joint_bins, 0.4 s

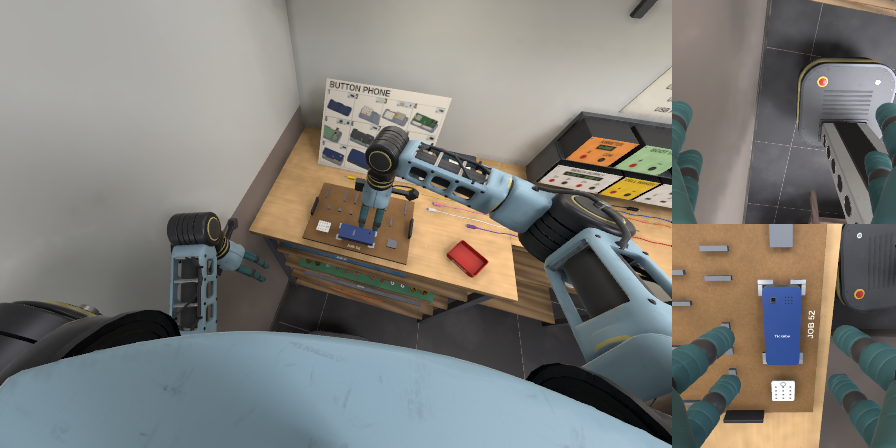R joints 67 23 -80 91 69 -91 -105, 463 -49 1014, 0 0 -100, -99 16 0, 62, tips 19 -39 131, 19 39 131, -19 39 131, -19 -39 131. L joints -20 -1 12 133 4 -113 80, 289 293 942, 0 0 -100, 0 -100 0, 112, tips 19 66 131, 19 -66 131, -19 -66 131, -19 66 131. Torso joints 847. Base. Camera 119 8 1531, 50 6 -86, 12 -99 0

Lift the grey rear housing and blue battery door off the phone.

127 129 127 129 127 129 128 142 128 128 128 128 128 128 128 128 128 128 128 128 127 128 127 126 128 130 129 255 128 128 128 128 128 128 128 128 128 128 128 128 99 128 128 128
